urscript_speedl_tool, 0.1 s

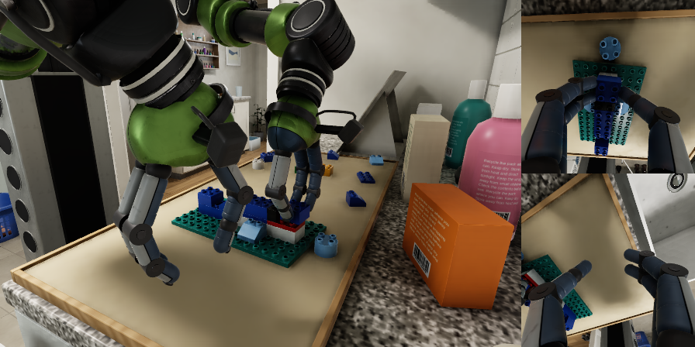R -62 157 256, 0 100 0, -77 0 -64, 43, tips 0 -31 145, 12 29 147, -12 30 146. L 49 177 409, 4 100 6, -57 7 -82, 26, tips 0 21 145, 12 -21 146, -12 -22 146. Base. Camera 251, 0 30 95, 100 0 0

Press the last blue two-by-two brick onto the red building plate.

speedl(in_tool([0.001, -0.011, 0.001, 0.00, 0.00, 0.00]), a=5) # right
rq_move(167) # right
set_thumb([0.000, 0.000, 0.000]) # right
set_index([0.000, 0.000, 0.000]) # right
set_middle([0.000, 0.000, 0.000]) # right
speedl(in_tool([-0.001, -0.013, 0.000, 0.00, 0.00, 0.00]), a=5) # left
rq_move(233) # left
set_thumb([0.000, 0.000, 0.000]) # left
set_index([0.000, 0.000, 0.000]) # left
set_middle([0.000, 0.000, 0.000]) # left
set_base([0.000, 0.000, 0.00])
